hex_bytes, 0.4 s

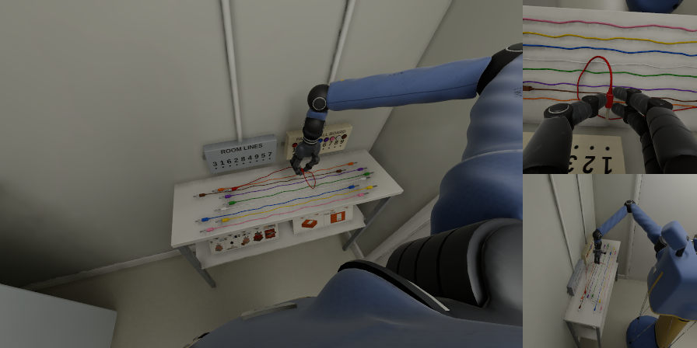R 195 672 629, 0 100 5, -97 1 -24, 7, tips 0 -16 176, 15 14 177, -15 13 177. Base. Head -22 48. Camera 792, 0 75 67, 100 0 0

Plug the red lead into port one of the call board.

73B80B7EC7FB8017B7FFF800800800800800800800800800800800800800800
